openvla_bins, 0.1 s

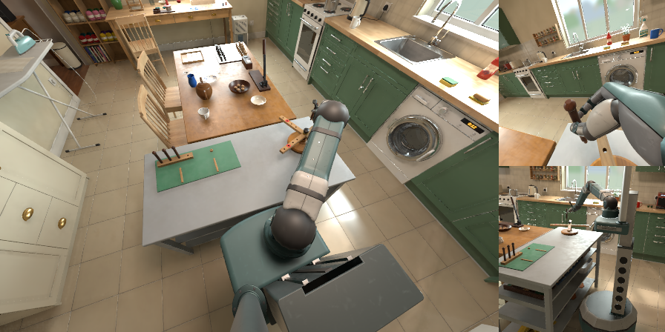R 411 -347 1037, -26 -35 90, 95 -24 19, 4, tips 15 33 124, 16 59 125, 7 44 63. Base. Head -22 57. Camera 907, 0 -54 -84

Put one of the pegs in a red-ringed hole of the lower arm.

138 127 131 127 128 130 1 128 128 128 128 128 128 128 128 128 128 128 128 128 128
